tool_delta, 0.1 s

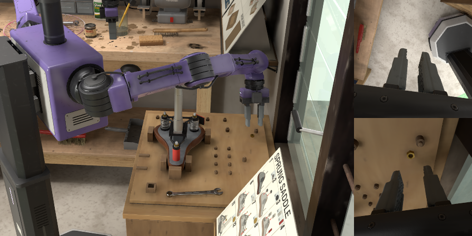R 279 918 1443, 3 94 -33, 100 0 9, 34. L -255 757 1848, 0 100 0, 15 0 -99, 21. Base. Camera 1793, 0 53 85, 100 -1 0

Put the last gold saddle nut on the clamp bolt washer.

R505499511500500501492 L500500500500500500500 B500500500
